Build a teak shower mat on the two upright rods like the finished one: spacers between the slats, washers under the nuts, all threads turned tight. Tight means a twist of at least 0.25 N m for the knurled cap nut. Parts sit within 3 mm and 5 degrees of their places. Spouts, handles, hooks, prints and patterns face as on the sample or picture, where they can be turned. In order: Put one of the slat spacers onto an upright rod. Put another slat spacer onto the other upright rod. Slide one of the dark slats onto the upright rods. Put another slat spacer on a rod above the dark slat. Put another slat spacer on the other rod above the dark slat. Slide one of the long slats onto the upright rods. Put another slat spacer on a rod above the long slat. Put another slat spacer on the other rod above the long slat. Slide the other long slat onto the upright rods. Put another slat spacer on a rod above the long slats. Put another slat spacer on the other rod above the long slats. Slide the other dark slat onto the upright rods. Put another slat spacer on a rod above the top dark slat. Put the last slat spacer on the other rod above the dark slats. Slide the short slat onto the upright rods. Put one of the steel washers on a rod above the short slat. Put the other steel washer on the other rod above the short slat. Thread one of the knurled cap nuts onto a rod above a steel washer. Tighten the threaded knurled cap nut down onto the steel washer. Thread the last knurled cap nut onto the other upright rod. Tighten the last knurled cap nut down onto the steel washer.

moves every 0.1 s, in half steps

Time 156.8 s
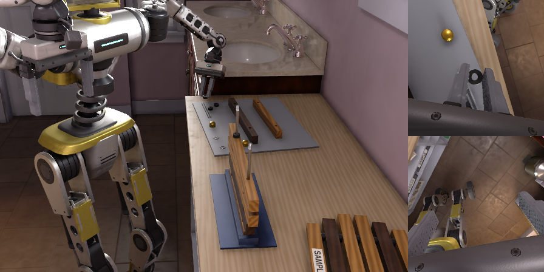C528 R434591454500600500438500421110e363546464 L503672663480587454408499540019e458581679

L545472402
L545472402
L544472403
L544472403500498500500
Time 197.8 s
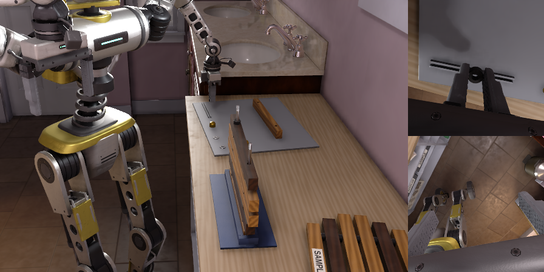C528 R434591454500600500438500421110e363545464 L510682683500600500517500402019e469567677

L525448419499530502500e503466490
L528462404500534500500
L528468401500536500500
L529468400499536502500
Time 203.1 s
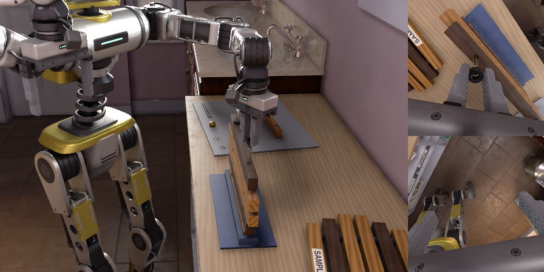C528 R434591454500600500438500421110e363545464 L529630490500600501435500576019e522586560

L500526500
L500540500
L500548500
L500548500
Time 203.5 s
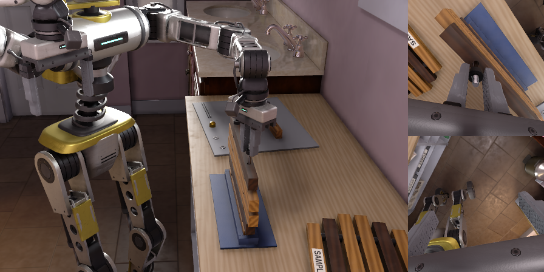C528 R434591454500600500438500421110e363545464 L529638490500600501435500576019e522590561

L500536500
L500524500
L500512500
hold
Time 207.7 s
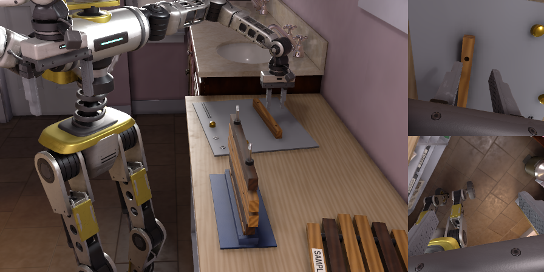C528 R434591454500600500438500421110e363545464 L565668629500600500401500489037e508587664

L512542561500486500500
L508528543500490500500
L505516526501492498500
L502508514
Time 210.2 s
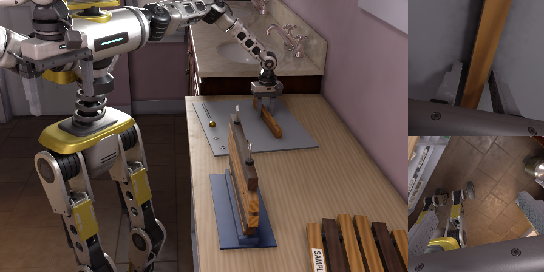C528 R434591454500600500438500421110e363545464 L562691665500600500402500482037e507588664

L498500499499500502480
hold
L500500500
hold
hold
L500500500500500500493
L500500500500500500504
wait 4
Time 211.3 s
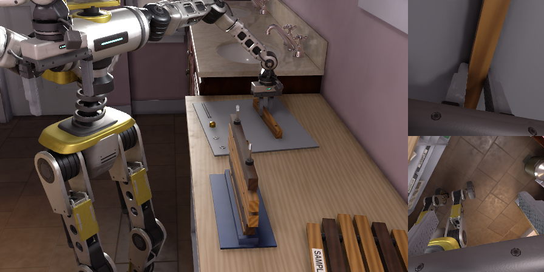C528 R434591454500600500438500421110e363545464 L562691665500600500402500482022e508588664

L500480500
L501456498
L501430488e463480527
L501414471
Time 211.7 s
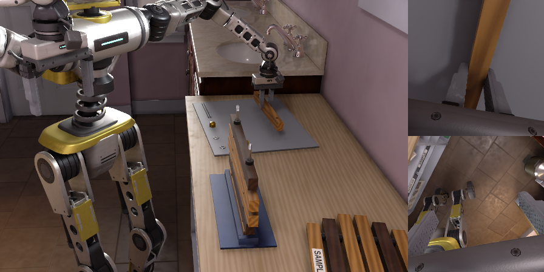C528 R434591454500600500438500421110e363545464 L562680663500600500402500482022e503585667

L504416444500500500500
L505428419500502500500
L507440406
L507444403500502500500
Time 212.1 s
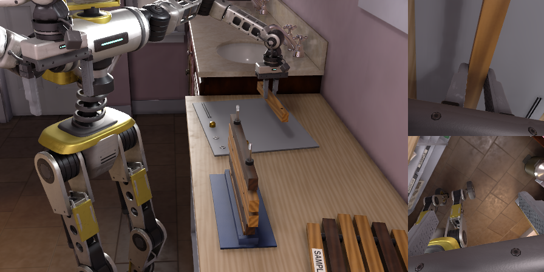C528 R434591454500600500438500421110e363545464 L563665646500600500402500483022e500583669

L505444402
L507444403499502502500
L507444403499504502500
L506444400
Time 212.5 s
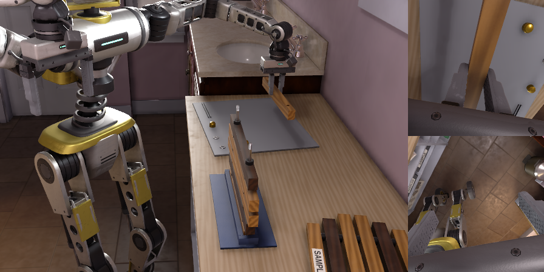C528 R434591454500600500438500421110e363545464 L564653625500600500401500485022e505585666

L505444402498502499500
L505446402498502499500
L499446403500502500500e549510457
L495446402500504500500e550504452
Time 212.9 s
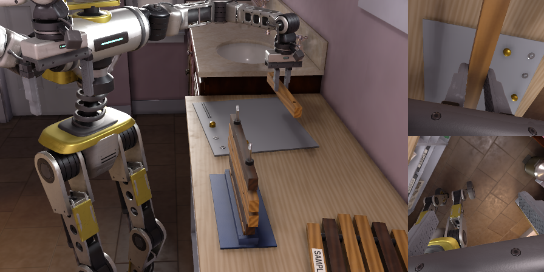C528 R434591454500600500438500421110e363545464 L565641604500600501401500486022e515588658

L488446402e547500450
L479448403e545498446
L471452404500504500500
L460454406
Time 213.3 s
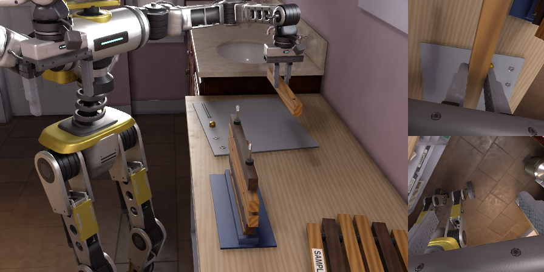C528 R434591454500600500438500421110e363545464 L560630583500600501401500488022e524588646

L448458409499504502500
L437464417
L427470424500502500500
L418474430500504500500
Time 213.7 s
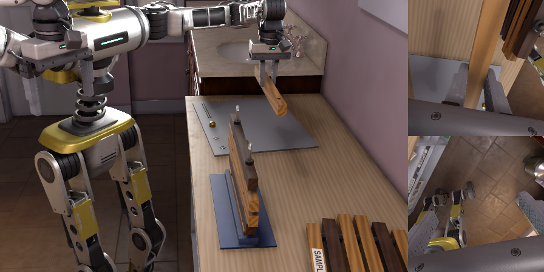C528 R434591454500600500438500421110e363545464 L545622565500600501400500490022e531587634

L411482439
L408488450499502502500e512490459
L417492461499502502500
L429496472
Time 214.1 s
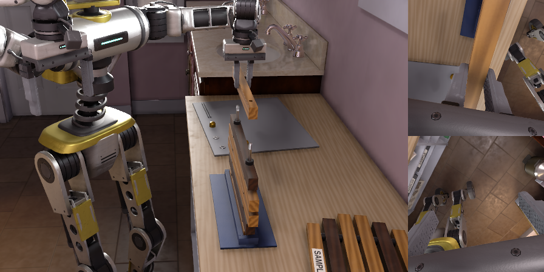C528 R434591454500600500438500421110e363545464 L527620554500600500400500492022e534585624

L449498482
L468500489e502490487
L484500495500502500500e501486496
L492498497e500486500
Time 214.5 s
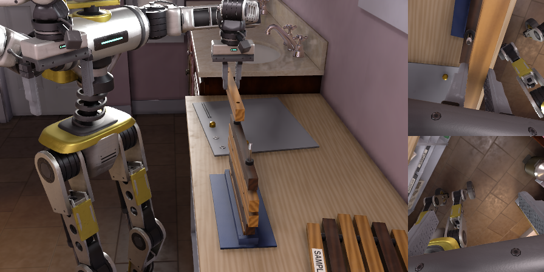C528 R434591454500600500438500421110e363544464 L520620552500600501400500493022e535583620

Le499488504
L500500500
hold
hold
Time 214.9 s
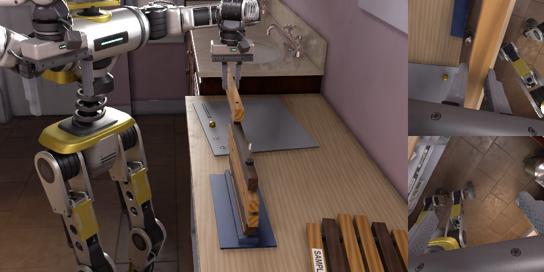C528 R434591454500600500438500421110e363545464 L520620552500600501400500493022e535582620

L505502484
L509504464
L514506441
L517508423
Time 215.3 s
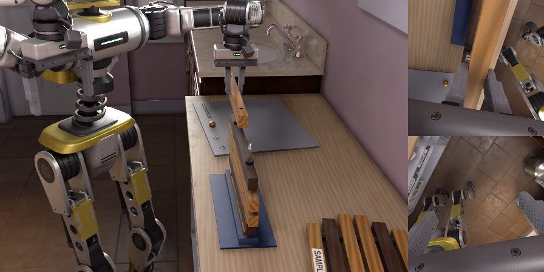C528 R434591454500600500438500421110e363545464 L523621543500600501400500493022e536582614

L519510417
L520508423
L516506437
L510506453
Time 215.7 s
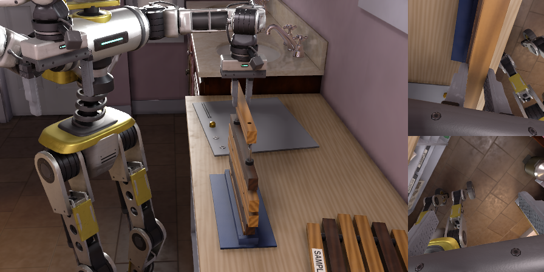C528 R434591454500600500438500421110e363545464 L526623528500600501400500493022e536582598

L506506472
L503508485
L502510494
L501510498
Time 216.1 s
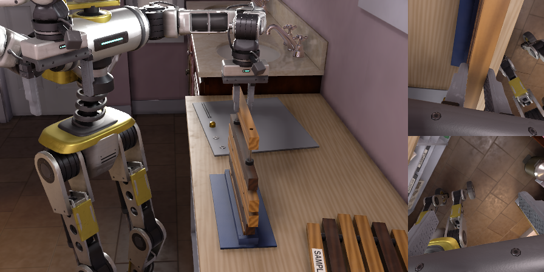C528 R434591454500600500438500421110e363545464 L527625524500600501400500493022e536583595

L500510500
L499512502
L500512500
L500510500
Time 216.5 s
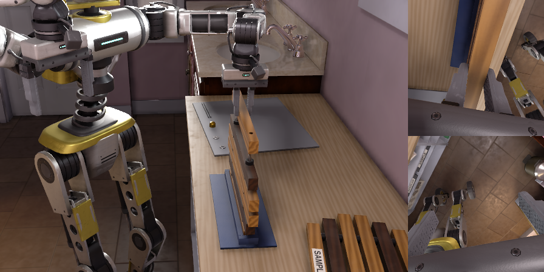C528 R434591454500600500438500421110e363545464 L527628525500600501400500493022e536584595

L500506500
hold
hold
hold
L500512500
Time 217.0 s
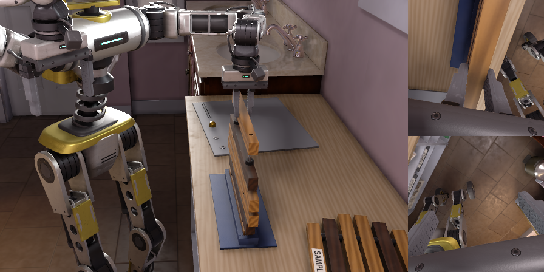C528 R434591454500600500438500421110e363545464 L527629525500600500400500493022e536585595

L500528500
L500536500
L500534500
L500526500
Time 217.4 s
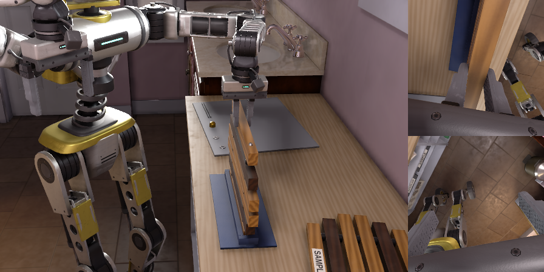C528 R434591454500600500438500421110e363545464 L527635525500600501400500493022e536588595

L500518500
L500508500
hold
hold
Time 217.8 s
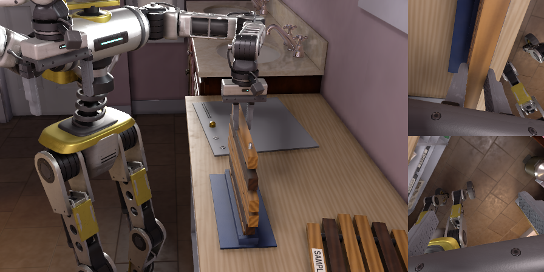C528 R434591454500600500438500421110e363545464 L527638525500600500400500493022e536589596

L499502502500500500512
hold
L500500500
hold
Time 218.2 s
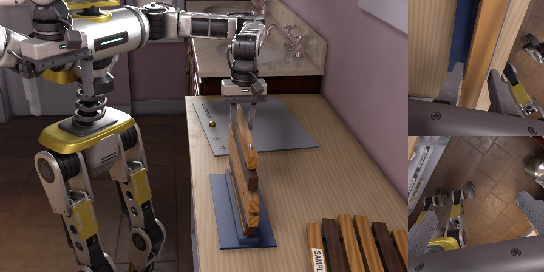C528 R434591454500600500438500421110e363545464 L527638525500600500400500493034e536589596

hold
hold
L500480500500500500503
L500458503
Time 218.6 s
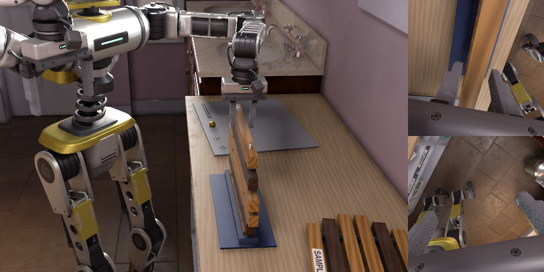C528 R434591454500600500438500421110e363545464 L527635525500600500400500493037e536589596

L505438514500498500500
L510430534
L521448565500496500500
L530476591500496500500
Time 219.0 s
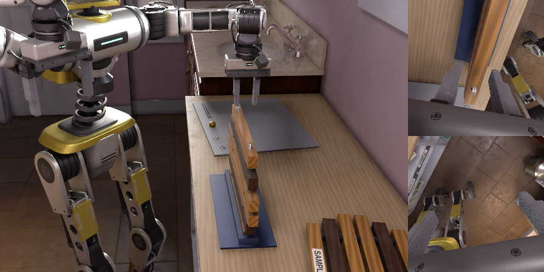C528 R434591454500600500438500421110e363545464 L530623535500600500400500491037e536583603

L533492604502494501500
L529498606502494501500
L525504605500494500500
L522510605500492500500
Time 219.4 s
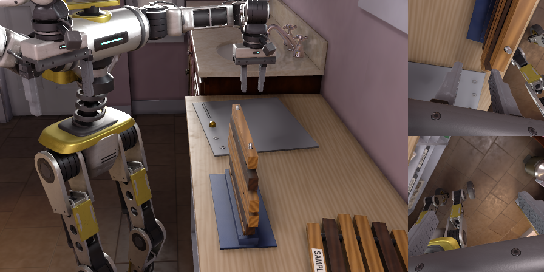C528 R434591454500600500438500421110e363545464 L536623558500600499401500486037e534585625

L516518606502492501500
L512526605502490501500
L504534602500490500500
L498544598500490500500
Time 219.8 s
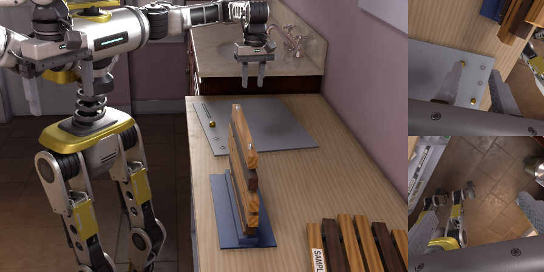C528 R434591454500600500438500421110e363545464 L538629581500600499402500479037e523587648

L488554593502488501500
L483562587503486500500
L476568579501486498500
L469572572500488500500
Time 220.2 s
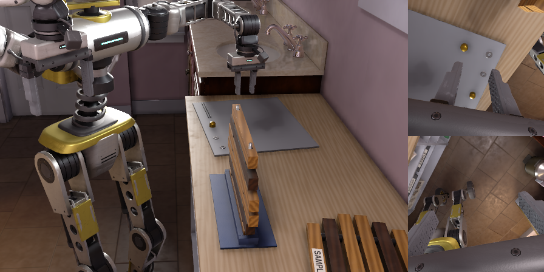C528 R434591454500600500438500421110e363545464 L533643599500600500405500469037e508586664

L464578566500486500500e435490544
L462582559500486500500e444494536
L458584551500486500500e454488526
L454586546500486500500e468482516
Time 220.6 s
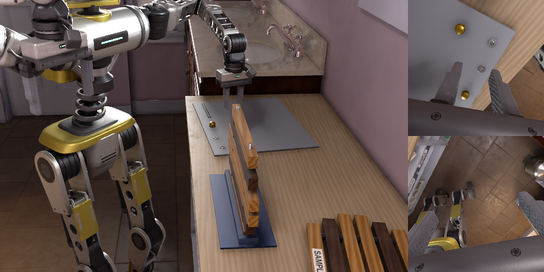C528 R434591454500600500438500421110e363544464 L525662611500600500408500460037e495583672

L452588544500488500500e476490509
L456582540500488500500
L462572534500490500500
L470558527500492500500
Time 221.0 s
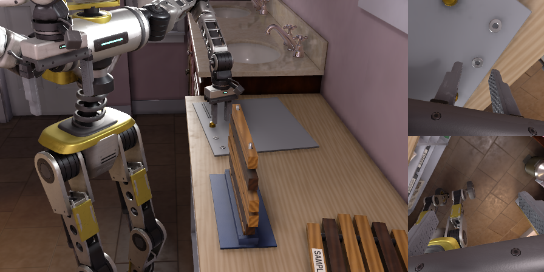C528 R434591454500600500438500421110e363545464 L516679619500600500412500452037e492581673

L477542521500494500500
L485526511500496500500
L492512507
L498506503
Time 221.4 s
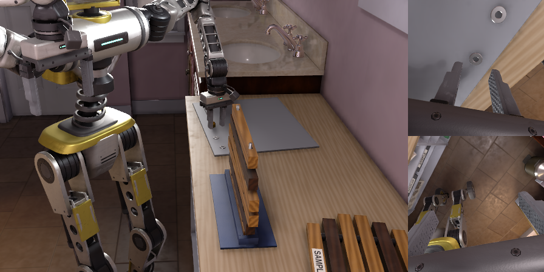C528 R434591454500600500438500421110e363545464 L513684622500600500413500450037e493581673

hold
hold
hold
L500514500
L500530500
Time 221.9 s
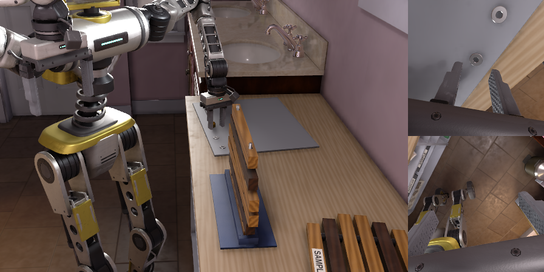C528 R434591454500600500438500421110e363545464 L513685622500600500413500450037e494582672

L500542500
L500544500
L498534499
L500520500
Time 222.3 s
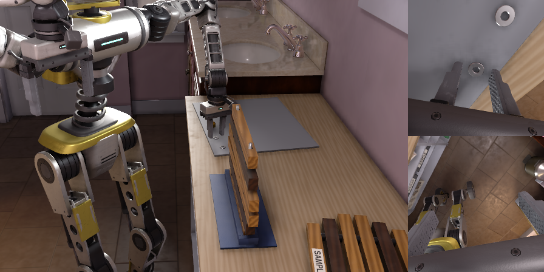C528 R434591454500600500438500421110e363545464 L513694622500600500413500450037e501585669

L500510500
L500506500
hold
L500502500500498500500
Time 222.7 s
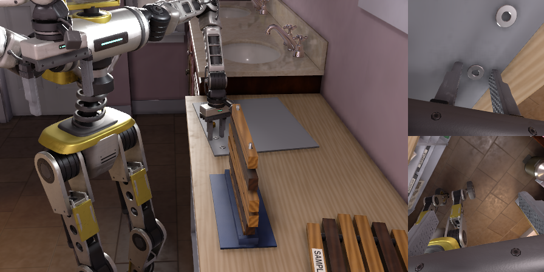C528 R434591454500600500438500421110e363545464 L513695622500600500413500450037e502586668

hold
hold
L500500500500500500479
hold
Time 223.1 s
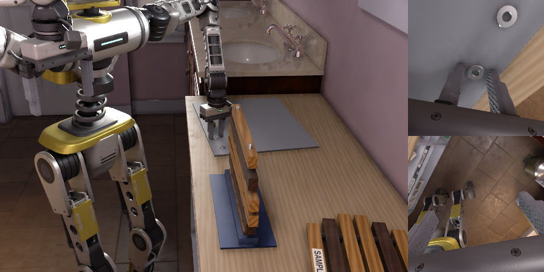C528 R434591454500600500438500421110e363545464 L513695622500600500414500450020e502586668

hold
hold
L500500500500500500494
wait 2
L500480500
L501458498
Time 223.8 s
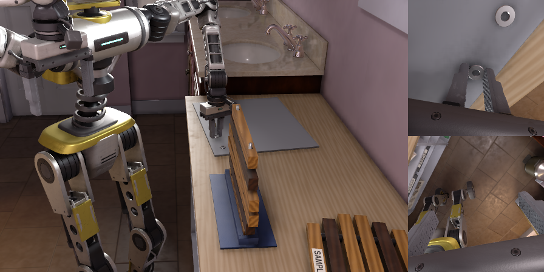C528 R434591454500600500438500421110e363545464 L513692622500600500414500450020e501585669

L507430498500504500500
L515410493500510500500e443474527
L528406486500522500500e453486520
L541410475500532500500
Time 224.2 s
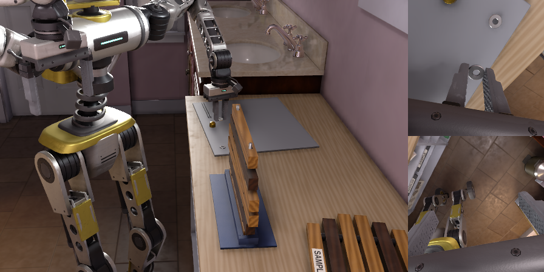C528 R434591454500600500438500421110e363545464 L517673619501600500408500460021e490580674

L546414467502536501500
L547418463500538503500
L543420455499540502500
L540422445500540500500
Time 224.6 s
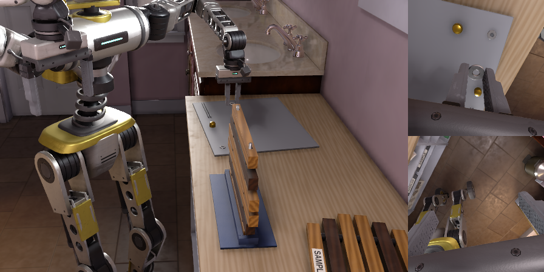C528 R434591454500600500438500421110e363545464 L527655611500600500401500488021e493581673

L535424436500540500500
L529426430500538500500
L521430421500536500500
L514434413500536500500
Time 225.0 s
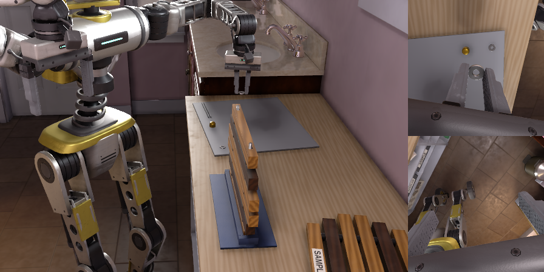C528 R434591454500600500438500421110e363545464 L532639595500600500401500516020e507585665

L507442406500534500500
L499448400500532500500
L490454398500528500500e574498406
L486460398498526499500e565492401
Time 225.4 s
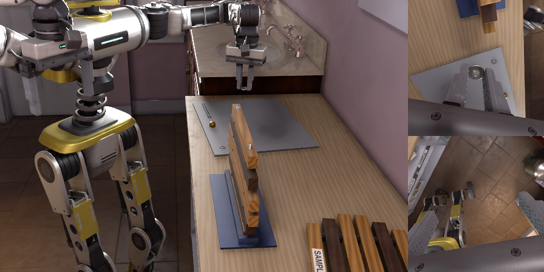C528 R434591454500600500438500421110e363544464 L532628573500600500408500538020e524587646

L481466397498522499500e554492396
L479472400500520500500e541492396
L478478412500516500500e530488408
L479486427500512500500
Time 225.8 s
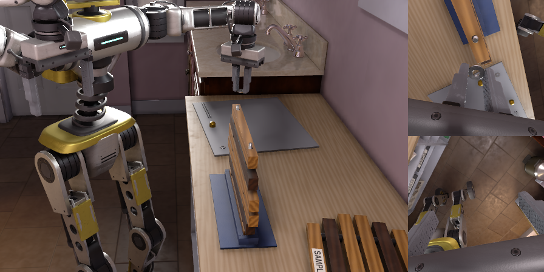C528 R434591454500600500438500421110e363545464 L527623553500600501414500551020e534585624

L485490449497508500500
L491494468497506500500
L496496485
L500498493500502500500
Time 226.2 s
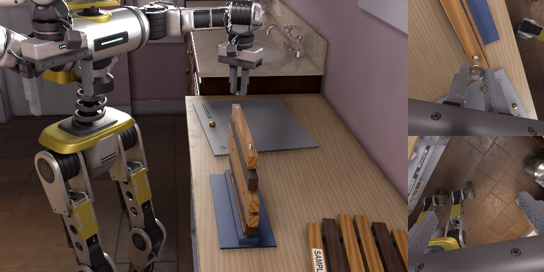C528 R434591454500600500438500421110e363545464 L525621547500600500416500554020e536584616

L500500497
hold
hold
hold
L500516500
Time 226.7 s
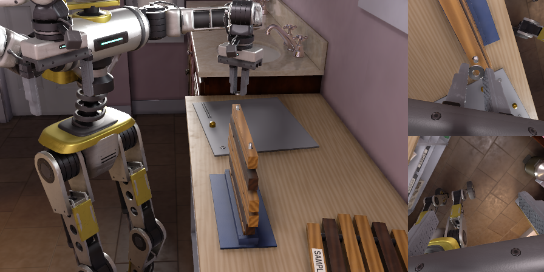C528 R434591454500600500438500421110e363545464 L525621546500600500416500554020e536584616

L500532500
L500534500
L500528500
L500522500
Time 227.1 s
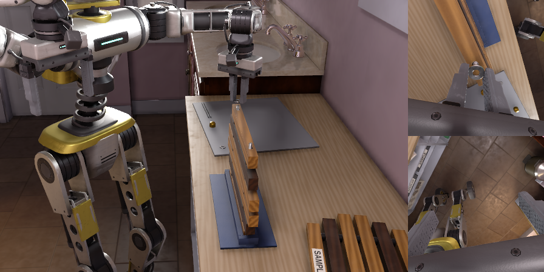C528 R434591454500600500438500421110e363545464 L525628546500600500416500554020e536587616

L500516500
L500512500
L500512500
L500512500
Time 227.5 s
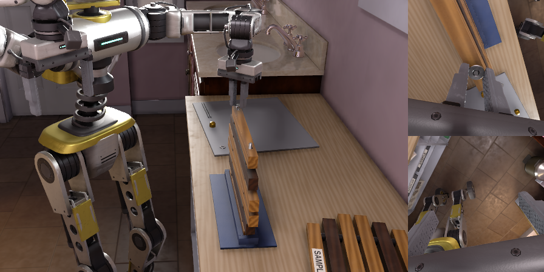C528 R434591454500600500438500421110e363545464 L525631546500600500416500554020e536589617

L500512500
L500512500
L500510500
L500506500
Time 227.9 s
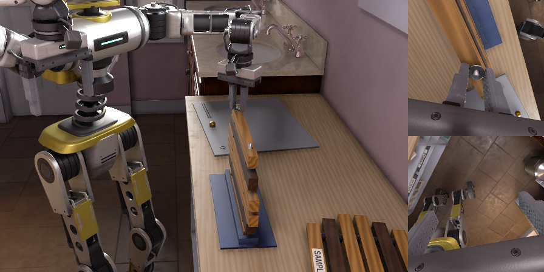C528 R434591454500600500438500421110e363545464 L525634546500600500416500554020e535590617

hold
hold
L500502500500500500513
hold
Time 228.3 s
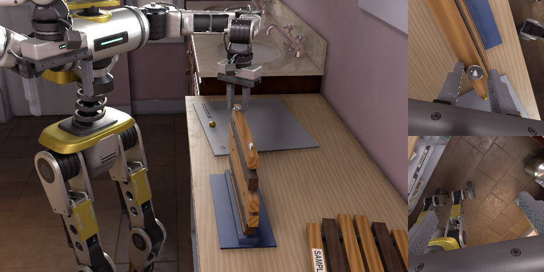C528 R434591454500600500438500421110e363545464 L525634546500600500416500554033e535590617

hold
hold
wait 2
L501484498500500500504
L503462502500498500500
